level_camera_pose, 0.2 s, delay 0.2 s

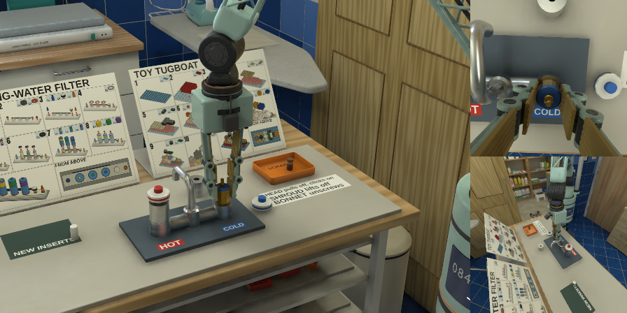R -24 786 1421, 0 100 0, 92 0 39, 33. Camera 886, 0 44 90, 100 -1 0
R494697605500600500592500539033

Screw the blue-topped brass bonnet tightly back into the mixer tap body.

R494697605500600500596500472000
